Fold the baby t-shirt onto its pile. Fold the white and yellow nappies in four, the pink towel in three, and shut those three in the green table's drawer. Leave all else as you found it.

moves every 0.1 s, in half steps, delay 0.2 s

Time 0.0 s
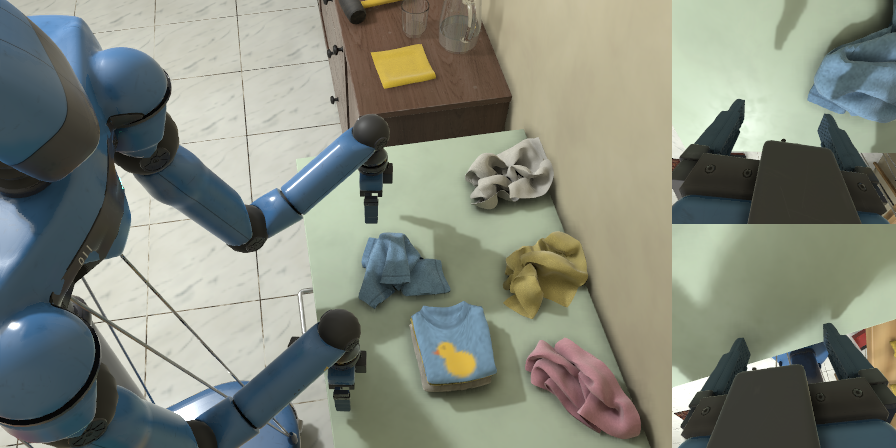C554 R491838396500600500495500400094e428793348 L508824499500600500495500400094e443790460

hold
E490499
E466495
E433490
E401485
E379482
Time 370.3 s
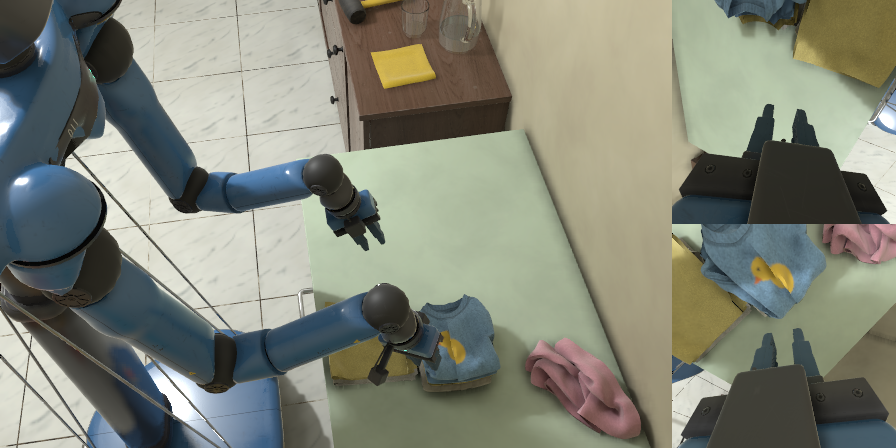C554 R532802389535594504583471452023e440780381 L507804461541591497410540485026e412783481

R531492462510532497503 L484488556497500496503
R531494462510532497500 L484488558497500494500
R534494460510532497503 L484490560497498494500
R532494460510534497500 L484490558499498496500
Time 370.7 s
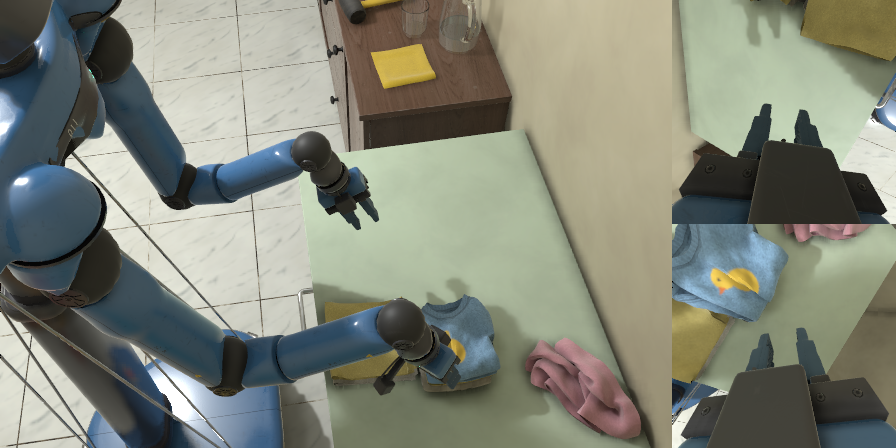C554 R538800381537593503570474433031e443778379 L504801472544590495411543484032e408784484

R531492462510534497500 L484492556499500496505
R529494464510532497500 L487492555497500496500
R529496466512532498504 L485492552497498496500
R527496467512534498500 L487492551499498496500
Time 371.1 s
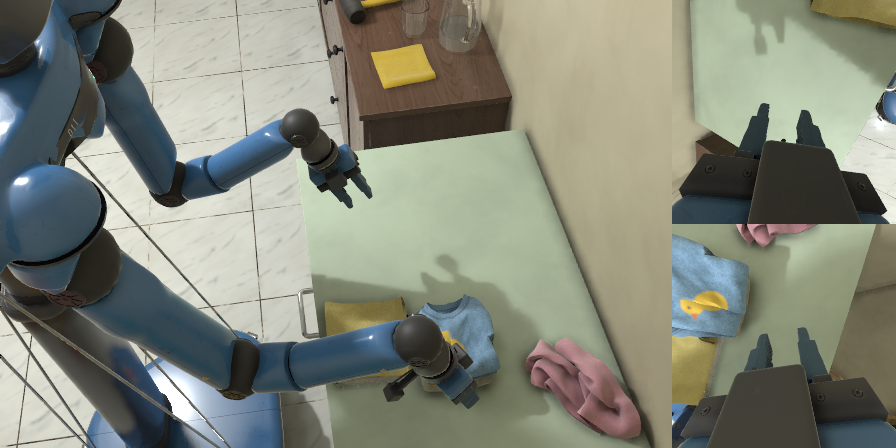C554 R546799373539592501550480416034e449775377 L501799485548588493413546483037e402785486

R524494469512532498500 L488494547499500496503
R522496473512532498500 L488494541
R517496476512530500500 L490494533498498498500
R510498487506518499500 L495496520
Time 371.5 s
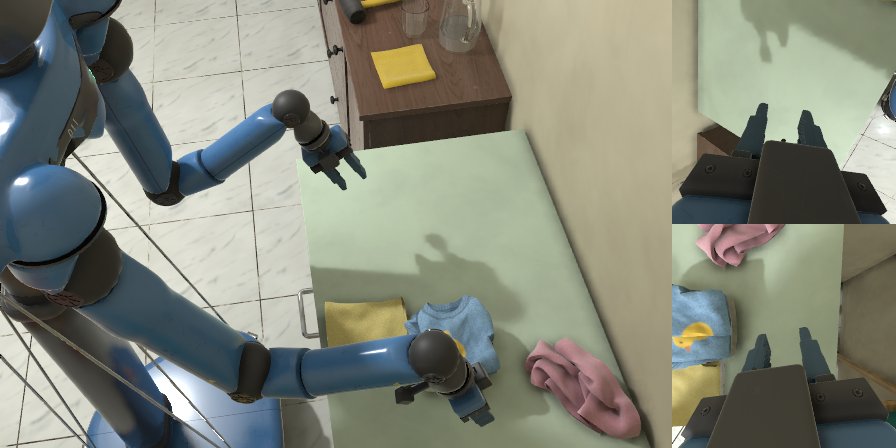C554 R552798365541591500524489404038e454772373 L498798497551586491415549481040e399785487

hold
hold
R498498500500500500500
hold
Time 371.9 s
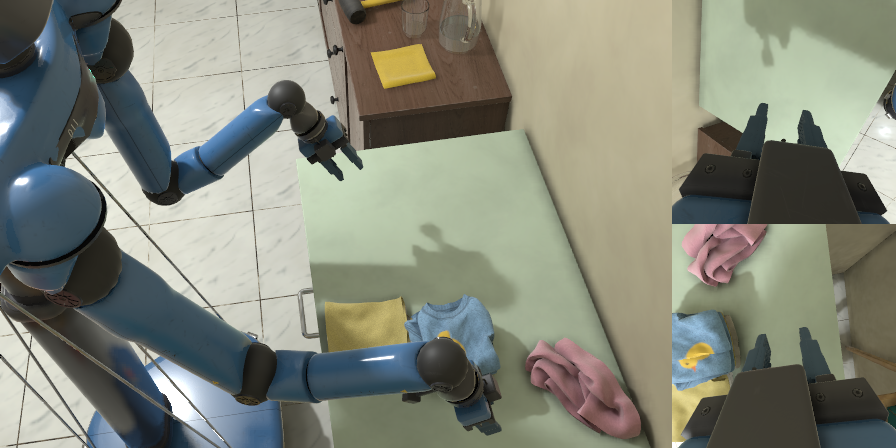C554 R554798362541591499513493401038e455772373 L497797501552585491415549480040e399785488

B503503500
B509508500
B517513500
B523518500
B527522500
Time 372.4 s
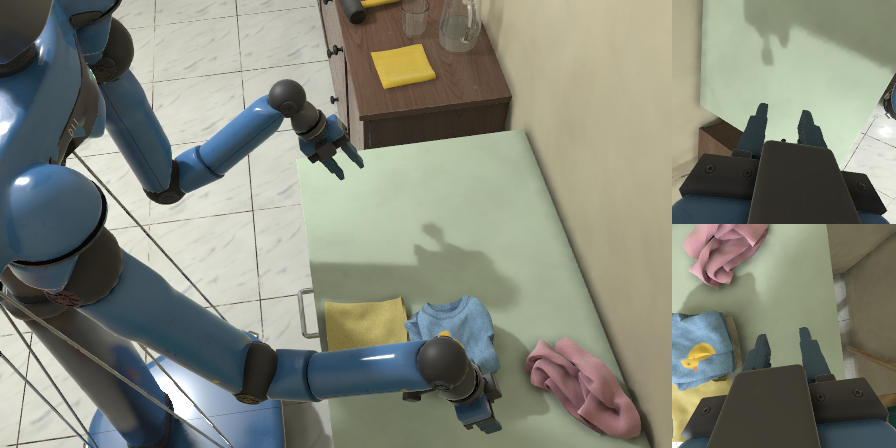C554 R555798364542591499513493401038e459772376 L498796503552585492415550480040e402785491

R505502505 B530525500
B532526500
B533527500
B531526501
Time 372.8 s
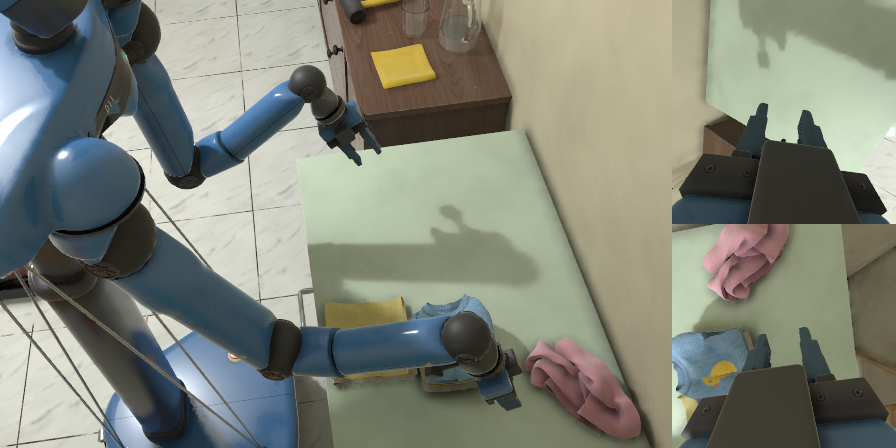C554 R566798375541591499513493401038e467772385 L509797513551585491415549480040e411785500

B529524501
B525520500
B521517500
B514512500
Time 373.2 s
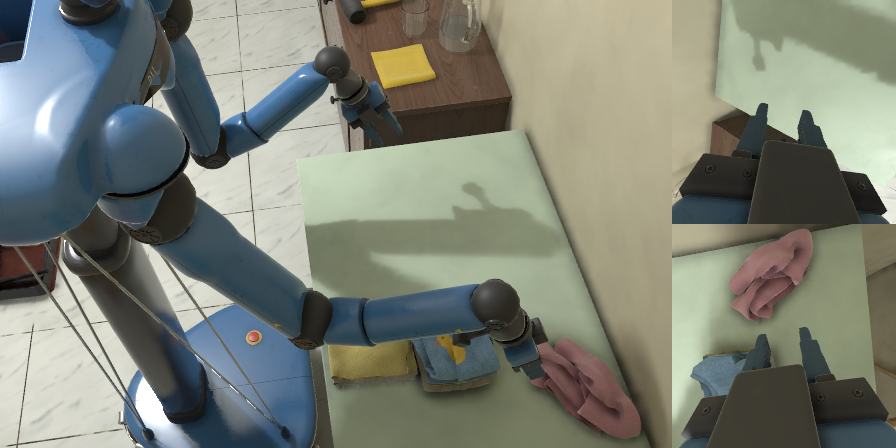C554 R578798388541591499513493401038e479772398 L521797527551585491415549480040e423785513

B507506500
hold
hold
hold
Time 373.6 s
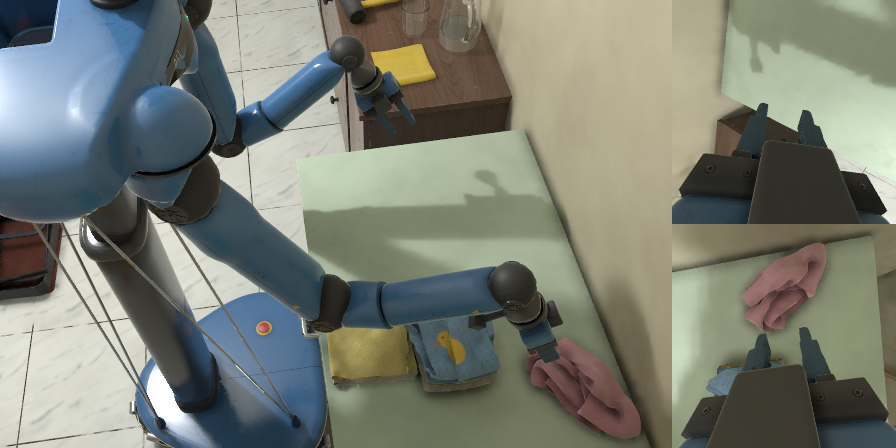C554 R584798395541591499513493401038e485772405 L527797533551585491415549480040e429785519

hold
hold
hold
hold
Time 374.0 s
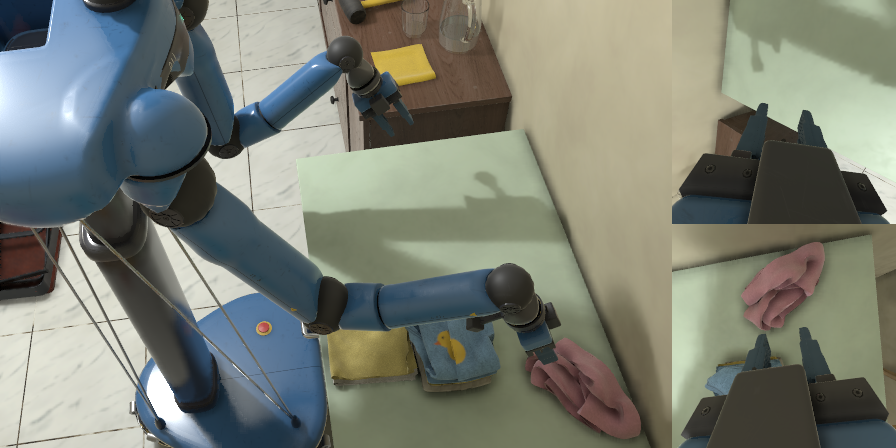C554 R584798394541591499513493401038e485772404 L526797532552585492415549480040e428785519

hold
hold
hold
R501506506494486501500
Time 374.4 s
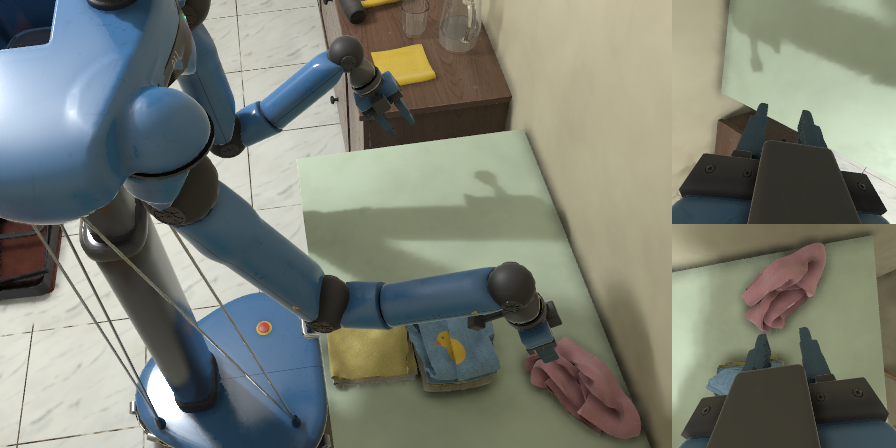C554 R584798394541591499513493401038e485772405 L526797533552585491415549480040e428785519

R503514510490474503500
R504518515488470502500
R504518515488468502500
R502520514487468504500
